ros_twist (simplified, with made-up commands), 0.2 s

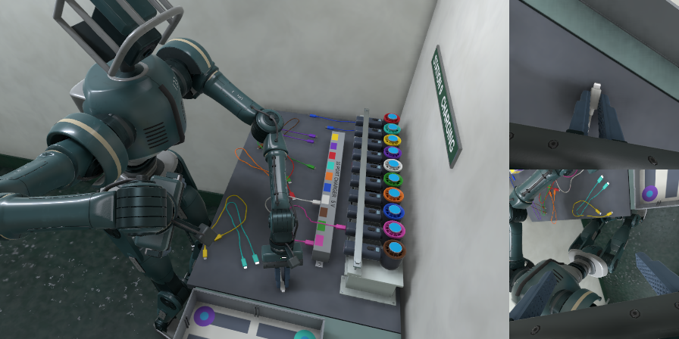R 355 -313 469, -28 52 -81, 14 -81 -57, 110. L 514 -110 15, 17 -30 -94, -87 -49 0, 12. Base. Camera 680 -649 1012, -30 65 -69, 91 41 -1

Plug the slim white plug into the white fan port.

right_twist: {linear: {x: 0.000, y: 0.000, z: 0.000}, angular: {x: 0.00, y: 0.00, z: 0.00}}
right_gripper: {position: 0.110}
left_twist: {linear: {x: -0.019, y: 0.041, z: 0.071}, angular: {x: 0.00, y: 0.01, z: 0.04}}
left_gripper: {position: 0.000}
cmd_vel: {linear: {x: 0.000, y: 0.000}, angular: {z: 0.00}}
